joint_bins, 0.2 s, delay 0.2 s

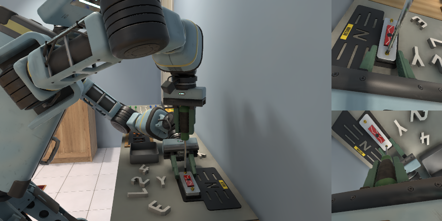R joints -30 134 63 117 -73 77 7, 453 -216 158, 1 1 -100, -83 55 0, 29. L joints 75 1 -62 80 -103 52 -43, 457 -212 20, -8 -86 -50, -99 10 -1, 42. Torso joints 378. Base. Camera 235 -927 381, 22 95 -22, 97 -23 -1

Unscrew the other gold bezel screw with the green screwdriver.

124 127 133 127 127 131 45 0 128 128 128 128 128 128 128 70 128 128 128 128
